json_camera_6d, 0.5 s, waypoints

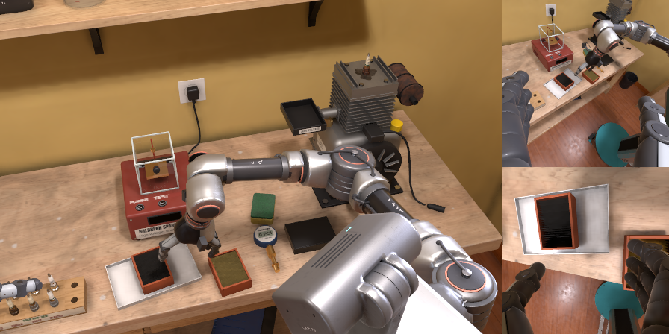R -156 201 1265, -27 59 76, 89 -15 43, 99, tips 0 -60 145, 23 58 146, 0 58 147, -23 58 147. L -385 158 792, 48 -15 86, 87 19 -45, 126, tips 0 76 145, 23 -74 147, 0 -74 147, -23 -74 147. Base. Camera 2012, -1 -74 -68
{"right": {"position": [-0.156, 0.201, 1.265], "rotation": [-0.371, -0.790, 0.488, 0.890, -0.152, 0.430], "gripper": 0.099, "thumb": [0.000, -0.060, 0.145], "index": [0.023, 0.058, 0.146], "middle": [0.000, 0.058, 0.147], "ring": [-0.023, 0.058, 0.147]}, "left": {"position": [-0.385, 0.158, 0.792], "rotation": [0.099, -0.970, -0.222, 0.870, 0.192, -0.454], "gripper": 0.126, "thumb": [0.000, 0.076, 0.145], "index": [0.023, -0.074, 0.147], "middle": [0.000, -0.074, 0.147], "ring": [-0.023, -0.074, 0.147]}, "base": [0.000, 0.000, 0.000]}

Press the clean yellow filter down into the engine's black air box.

{"right": {"position": [-0.053, 0.215, 1.273], "rotation": [-0.338, -0.784, 0.521, 0.915, -0.144, 0.378], "gripper": 0.101, "thumb": [0.000, -0.060, 0.145], "index": [0.023, 0.058, 0.146], "middle": [0.000, 0.058, 0.147], "ring": [-0.023, 0.058, 0.147]}, "left": {"position": [-0.386, 0.158, 0.792], "rotation": [0.100, -0.970, -0.220, 0.870, 0.192, -0.454], "gripper": 0.126, "thumb": [0.000, 0.076, 0.145], "index": [0.023, -0.074, 0.147], "middle": [0.000, -0.074, 0.147], "ring": [-0.023, -0.074, 0.147]}, "base": [0.000, 0.000, 0.000]}
